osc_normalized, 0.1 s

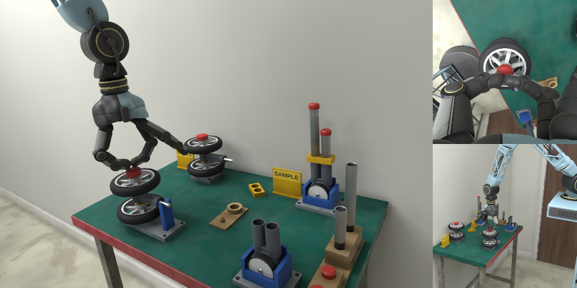R 563 187 154, 1 0 -100, 91 -42 1, 0, tips 0 -14 159, 30 125 157, 0 8 160, -30 124 157. Camera 163 -387 420, 74 58 -33, 59 -80 -11

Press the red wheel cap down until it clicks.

[0.000, 0.000, 0.000, 0.000, 0.000, 0.000, 1.00, 0.000, 0.000, 0.000, 0.000, 0.000, 0.000, 0.000, -0.008, -0.002, 0.000, 0.000, 0.000]
